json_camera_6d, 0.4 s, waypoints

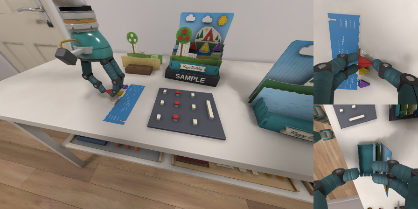R 276 -170 118, 0 74 68, 39 -63 68, 19, tips 0 -19 129, 12 17 130, -12 17 131. L -148 -47 315, 1 73 68, -98 -13 16, 22, tips 0 20 145, 12 -19 147, -12 -20 146. Base. Head 11 43. Camera 230, 0 -73 -68
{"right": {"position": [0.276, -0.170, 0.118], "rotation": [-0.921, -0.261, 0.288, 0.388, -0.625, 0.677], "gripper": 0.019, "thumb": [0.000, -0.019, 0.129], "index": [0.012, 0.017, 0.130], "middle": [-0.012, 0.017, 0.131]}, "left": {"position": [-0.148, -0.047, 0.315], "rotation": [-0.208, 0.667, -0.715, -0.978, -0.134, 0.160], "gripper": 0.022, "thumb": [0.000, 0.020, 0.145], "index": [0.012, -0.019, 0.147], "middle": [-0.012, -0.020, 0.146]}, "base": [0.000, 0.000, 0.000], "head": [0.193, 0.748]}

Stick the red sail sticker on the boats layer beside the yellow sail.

{"right": {"position": [0.276, -0.170, 0.118], "rotation": [-0.921, -0.260, 0.288, 0.388, -0.625, 0.677], "gripper": 0.018, "thumb": [0.000, -0.019, 0.129], "index": [0.012, 0.017, 0.130], "middle": [-0.012, 0.018, 0.131]}, "left": {"position": [-0.148, -0.043, 0.318], "rotation": [-0.205, 0.665, -0.718, -0.979, -0.136, 0.154], "gripper": 0.007, "thumb": [0.000, 0.013, 0.143], "index": [0.012, -0.012, 0.145], "middle": [-0.012, -0.016, 0.145]}, "base": [0.000, 0.000, 0.000], "head": [0.194, 0.748]}
